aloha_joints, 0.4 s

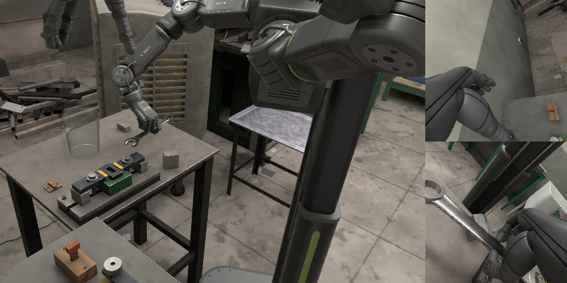R joints 80 24 -126 68 -46 70 47, 440 -150 895, 0 2 -100, -93 37 1, 6, tips 14 26 90, 15 51 91, 5 37 53, -8 35 47, -18 35 43. L joints 48 127 -21 117 121 -69 10, 333 424 1380, 0 0 -100, -100 0 0, 81, tips 13 10 103, 18 -89 104, 3 -90 105, -11 -90 102, -24 -88 86. Torso joints 864. Base. Camera 107 901 1548, 10 -85 -52, -98 -16 8
[0.833, 2.216, -0.360, 2.038, 2.114, -1.206, 0.183, 1.00, 0.013, 0.010, 0.103, 0.018, -0.089, 0.104, 0.003, -0.090, 0.105, -0.011, -0.090, 0.102, -0.024, -0.088, 0.086, 1.401, 0.422, -2.202, 1.192, -0.810, 1.222, 0.813, 0.07, 0.014, 0.026, 0.090, 0.015, 0.051, 0.091, 0.005, 0.037, 0.053, -0.008, 0.035, 0.047, -0.018, 0.035, 0.043, 0.864, 0.000, 0.000, 0.000]

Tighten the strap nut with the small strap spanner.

[0.834, 2.217, -0.360, 2.039, 2.114, -1.206, 0.184, 1.00, 0.013, 0.010, 0.103, 0.018, -0.089, 0.104, 0.003, -0.090, 0.105, -0.011, -0.090, 0.102, -0.024, -0.088, 0.086, 1.353, 0.335, -2.206, 1.105, -0.851, 1.269, 0.717, 0.00, 0.017, 0.048, 0.077, 0.019, 0.033, 0.078, 0.005, 0.037, 0.053, -0.008, 0.035, 0.048, -0.018, 0.035, 0.042, 0.864, 0.000, 0.000, 0.000]
